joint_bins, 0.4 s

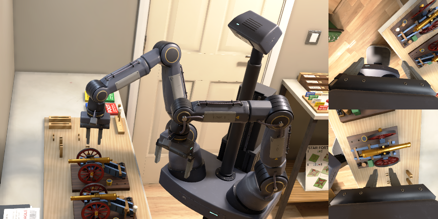R joints 39 2 10 101 -19 69 -63, 337 -438 156, 0 0 -100, 64 -77 0, 32. L joints -49 31 0 78 -13 87 51, 372 -65 251, 0 0 -100, 0 -100 0, 110. Torso joints 476. Base. Camera 1512 482 1208, -76 -41 -50, -54 83 14

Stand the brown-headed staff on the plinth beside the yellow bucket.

151 95 95 145 142 127 92 59 128 128 128 128 128 128 128 255 128 128 128 128
